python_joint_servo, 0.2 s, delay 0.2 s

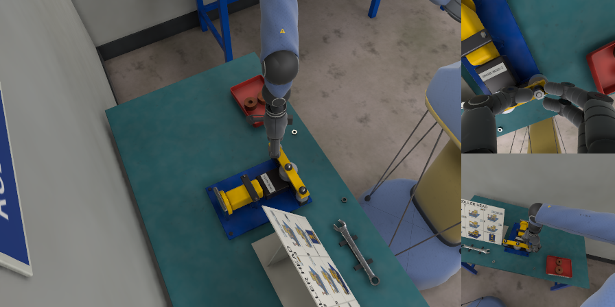R joints 116 42 -128 124 -63 5 -79, 628 -243 117, 0 0 -100, -42 -91 0, 17, tips 0 -20 159, 15 19 160, -15 19 160. Torso joints 751. Base. Camera 909 352 1182, -11 -50 -86, -93 35 -8
arm.servo_j([2.023, 0.742, -2.235, 2.158, -1.107, 0.087, -1.383])
arm.gripper.move(0.017)
arm.move_thumb(0.000, -0.020, 0.159)
arm.move_index(0.015, 0.019, 0.160)
arm.move_middle(-0.015, 0.019, 0.160)
torso.move(0.751)
base.move(0.000, 0.000, 0.000)

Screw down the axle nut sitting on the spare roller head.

arm.servo_j([2.055, 0.724, -2.281, 2.162, -1.071, 0.098, -2.128])
arm.move_index(0.015, 0.020, 0.159)
